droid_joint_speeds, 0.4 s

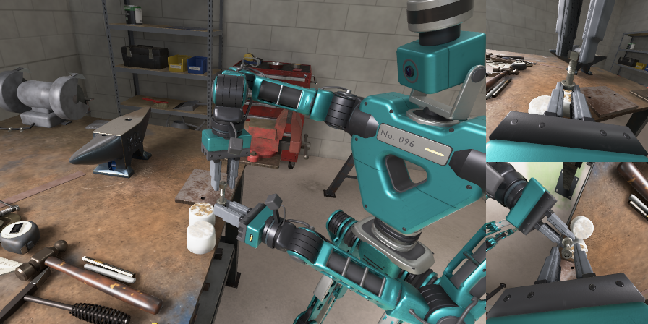R joints 102 49 -88 105 -82 98 -23, 443 -214 169, 3 -2 -100, 98 -19 4, 27. L joints 23 -2 -49 93 -127 22 -36, 444 -213 100, 41 -91 3, -91 -42 -3, 17. Torso joints 197. Camera 737 263 518, -52 -72 -46, -83 56 6

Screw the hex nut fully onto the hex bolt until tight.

[-0.05, 0.00, 0.06, 0.00, -0.02, 0.03, -2.00, 0.71, 0.00, 0.00, 0.00, 0.00, 0.00, 0.00, 0.00, 1.00, -0.001]
